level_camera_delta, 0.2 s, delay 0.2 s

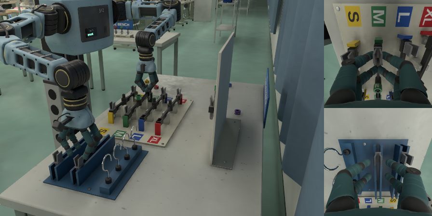R -227 432 689, -1 100 0, -95 0 31, 32, tips 19 -24 131, 19 24 131, -19 24 131, -19 -23 131. L -69 438 1215, 0 100 0, 95 0 -32, 8, tips 18 12 130, 19 -12 130, -19 -5 127, -19 5 127. Base. Camera 523, 0 40 92, 100 0 0

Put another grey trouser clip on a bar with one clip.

R500521501500500500488t500508500i500492500m500491500r500509500 L500500500500500500492t500482491i500529483m500521487r500479487 B500500500
